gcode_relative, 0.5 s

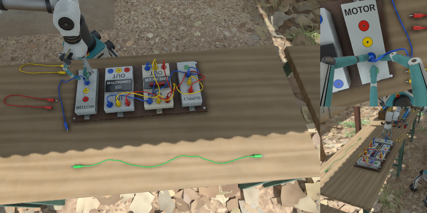R 629 -318 93, -1 -18 -98, -100 -6 3, 21, tips 0 -18 199, 14 8 199, -14 9 199. Base. Camera 1236 -496 876, -30 32 -90, 76 65 -2

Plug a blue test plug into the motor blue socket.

G91 G1 X0.1 Y0.3 Z0.3 A3.8 B-0.2 C-0.4 S0.4
M100 (thumb) 0.0 10.7 -2.2
M100 (index) -13.0 -7.7 -3.9
M100 (middle) 12.7 -7.7 -3.1
